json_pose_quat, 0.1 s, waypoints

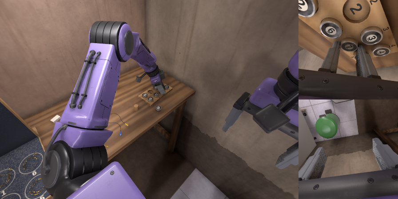R 357 25 1124, 0 0 -100, 0 100 0, 94. L 575 467 849, 31 -28 -91, 67 74 0, 35. Camera 104 60 1386, 47 52 -71, 74 -67 0
{"right": {"position": [0.357, 0.025, 1.124], "rotation": [0.001, -0.001, -1.000, -0.001], "gripper": 0.094}, "left": {"position": [0.575, 0.467, 0.849], "rotation": [0.202, 0.351, 0.911, -0.078], "gripper": 0.035}}

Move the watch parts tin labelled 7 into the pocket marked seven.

{"right": {"position": [0.357, 0.026, 1.125]}, "left": {"position": [0.575, 0.467, 0.848], "rotation": [0.201, 0.347, 0.913, -0.078], "gripper": 0.043}}
